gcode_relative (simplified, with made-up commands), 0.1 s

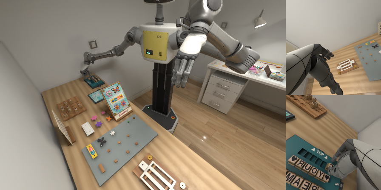R 363 -704 55, -12 4 -99, 95 -30 -12, 10, tips 16 32 134, 17 68 136, 7 49 67, -11 47 60. L 593 355 474, 0 0 -100, -100 0 0, 104, tips 9 10 133, 25 -112 135, 7 -113 135, -11 -113 131. Base. Camera 1015 451 712, -65 -43 -63, -52 85 -4

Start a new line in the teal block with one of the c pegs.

T1 G91 G1 X16.0 Y9.6 Z6.1 A-0.4 B-0.2 C0.4 S11.2
T1 M100 (index) -0.9 0.3 0.0
T1 M100 (middle) 0.0 0.0 2.1
T1 M100 (ring) 0.0 -0.2 1.4
T2 G91 G1 X-0.3 Y0.1 Z0.1
